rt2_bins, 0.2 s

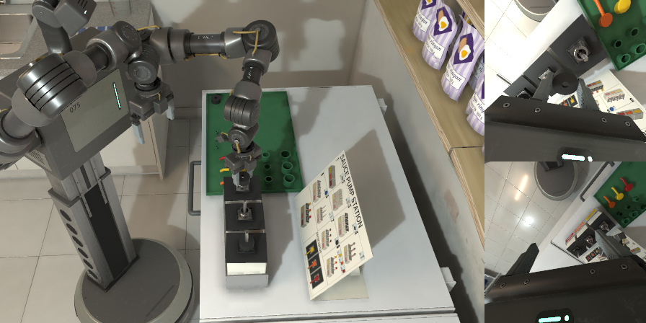R 313 48 542, 0 0 -100, 0 100 0, 110. L 486 220 279, -1 0 -100, 26 97 0, 44. Base. Camera 1050 -587 1434, -39 55 -74, 82 58 0

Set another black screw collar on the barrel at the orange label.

0 128 128 128 128 128 128 0 149 104 126 127 128 155 164 128 128 128
